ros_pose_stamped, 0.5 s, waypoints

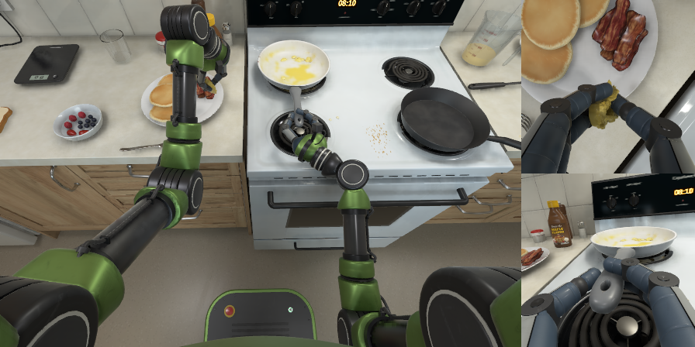R 611 -117 73, 98 19 -2, 19 -98 0, 10, tips 0 -15 144, 12 4 145, -12 20 146. L 716 138 103, 23 26 -94, 50 -86 -11, 0, tips 0 7 146, 12 -4 147, -12 -4 147. Camera 102 -2 609, 51 -1 -86, -2 -100 0
right_pose: {position: {x: 0.6110, y: -0.1171, z: 0.0734}, orientation: {x: -0.711, y: -0.070, z: -0.697, w: 0.068}}
right_gripper: {position: 0.0104}
right_thumb: {thumb_x: 0.0000, thumb_y: -0.0154, thumb_z: 0.1444}
right_index: {index_x: 0.0115, index_y: 0.0037, index_z: 0.1454}
right_middle: {middle_x: -0.0115, middle_y: 0.0205, middle_z: 0.1462}
left_pose: {position: {x: 0.7155, y: 0.1380, z: 0.1034}, orientation: {x: -0.953, y: -0.248, z: -0.148, w: 0.097}}
left_gripper: {position: 0.0000}
left_thumb: {thumb_x: 0.0000, thumb_y: 0.0072, thumb_z: 0.1462}
left_index: {index_x: 0.0115, index_y: -0.0039, index_z: 0.1474}
left_middle: {middle_x: -0.0115, middle_y: -0.0041, middle_z: 0.1468}

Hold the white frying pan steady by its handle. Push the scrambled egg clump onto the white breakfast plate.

right_pose: {position: {x: 0.6111, y: -0.1167, z: 0.0732}, orientation: {x: -0.710, y: -0.070, z: -0.697, w: 0.069}}
right_gripper: {position: 0.0000}
right_thumb: {thumb_x: 0.0000, thumb_y: -0.0071, thumb_z: 0.1411}
right_index: {index_x: 0.0115, index_y: 0.0057, index_z: 0.1463}
right_middle: {middle_x: -0.0115, middle_y: 0.0068, middle_z: 0.1417}
left_pose: {position: {x: 0.6958, y: 0.2022, z: 0.0762}, orientation: {x: -0.952, y: -0.248, z: -0.154, w: 0.094}}
left_thumb: {thumb_x: 0.0000, thumb_y: -0.0065, thumb_z: 0.1398}
left_index: {index_x: 0.0115, index_y: 0.0068, index_z: 0.1422}
left_middle: {middle_x: -0.0115, middle_y: 0.0048, middle_z: 0.1426}
